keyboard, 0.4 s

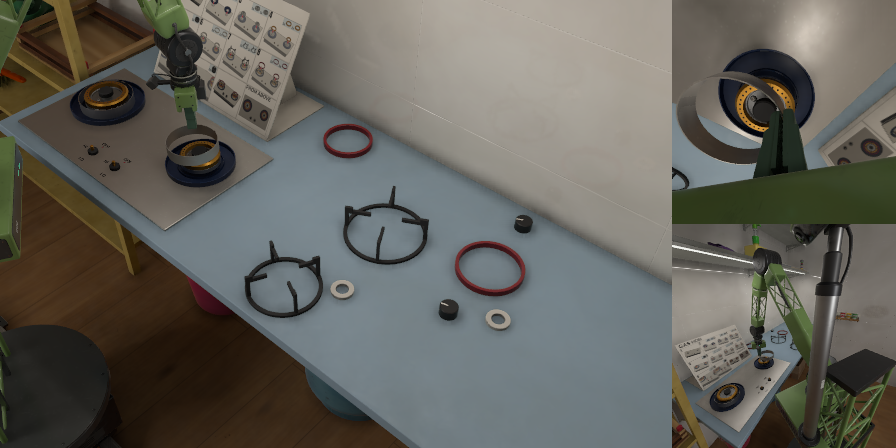R -353 1116 1486, 1 100 0, -13 1 99, 2. Base. Camera 2077, 0 70 72, 100 0 0

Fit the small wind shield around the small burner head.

> a3 w8 q1 x2
